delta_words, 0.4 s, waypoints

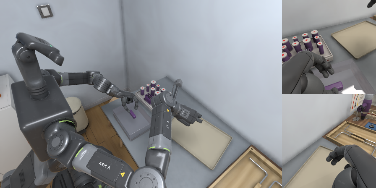R 236 603 456, 29 80 52, 84 5 -54, 69, tips 15 5 124, 24 89 126, 6 89 126, -10 41 66, -22 39 59. L -51 693 559, 28 86 -42, -83 0 -56, 29, tips 15 -25 124, 24 -69 125, 6 -69 125, -10 -40 66, -22 -39 60. Base. Camera 823, 0 71 70, 100 0 0

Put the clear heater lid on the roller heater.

R left 1 away 1 open 1t500500500i500500500m500500500r500500500l501500500 L away 1 tipaway 0 open 1t500501500i500500500m501500500r500500500l500500500 B500500500
